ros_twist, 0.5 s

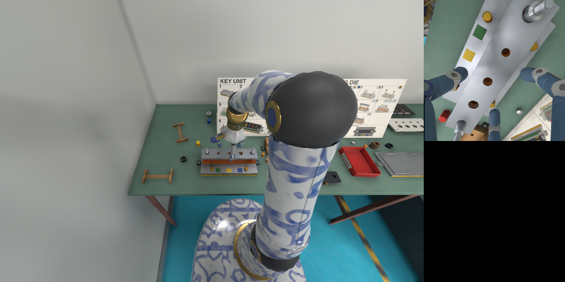R 422 70 104, -2 3 -100, 100 0 -2, 81, tips 0 -49 147, 41 24 147, -41 24 146. Base. Camera 15 151 687, 61 0 -79, 0 -100 0

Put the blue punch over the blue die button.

twist: {linear: {x: 0.047, y: -0.169, z: 0.089}, angular: {x: -0.02, y: -0.01, z: 0.02}}
gripper: {position: 0.048}
thumb: {thumb_x: 0.000, thumb_y: 0.030, thumb_z: -0.004}
index: {index_x: -0.027, index_y: -0.016, index_z: -0.005}
middle: {middle_x: 0.027, middle_y: -0.017, middle_z: -0.005}
cmd_vel: {linear: {x: 0.000, y: 0.000}, angular: {z: 0.000}}
